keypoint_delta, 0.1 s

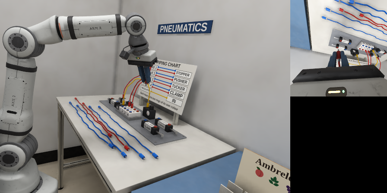R 17 113 770, 28 90 34, -84 6 54, 13. Base. Camera 1240, 3 24 97, 99 -11 0

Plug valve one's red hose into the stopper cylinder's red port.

R514481511512474544535471532 B500500500
